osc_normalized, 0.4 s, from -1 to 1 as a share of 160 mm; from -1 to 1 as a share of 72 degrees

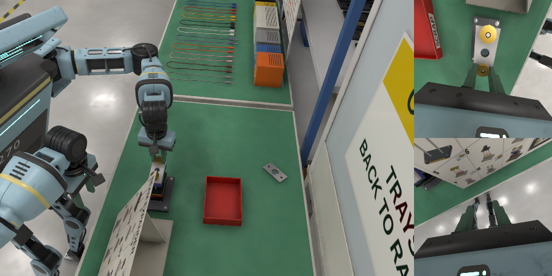R 406 -107 246, 0 0 -100, -1 -100 0, 44. L 500 157 157, 0 -1 -100, -99 -13 0, 25. Base. Camera 874 -534 1041, -20 68 -71, 95 32 4

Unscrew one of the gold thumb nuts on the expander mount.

[0.000, 0.000, 0.000, 0.000, 0.000, 0.000, 0.21, 0.000, -0.001, 0.002, 0.004, -0.004, 0.016, 0.71, 0.000, 0.000, 0.000]
